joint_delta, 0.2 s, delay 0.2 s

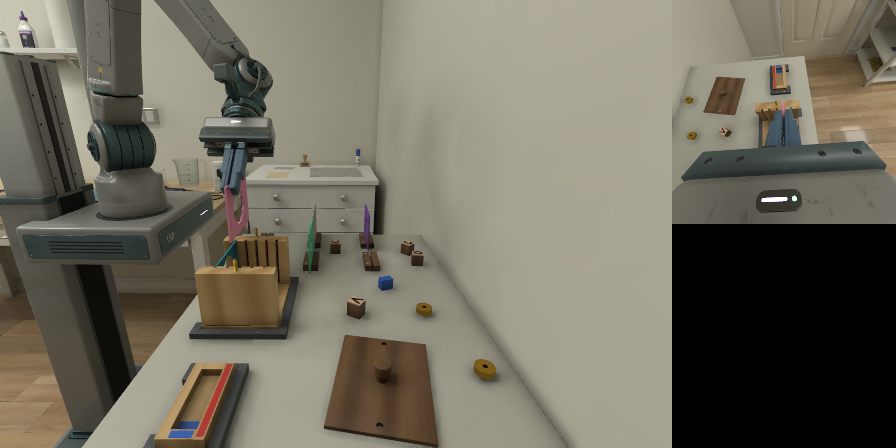R joints 41 11 23 129 -73 50 -56, 399 -289 207, 1 -72 -69, -100 -1 0, 2. Torso joints 528. Base. Camera 564 -781 316, -1 95 -32, 100 1 1

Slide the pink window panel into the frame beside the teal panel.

R550542505478445480510498 B500500500
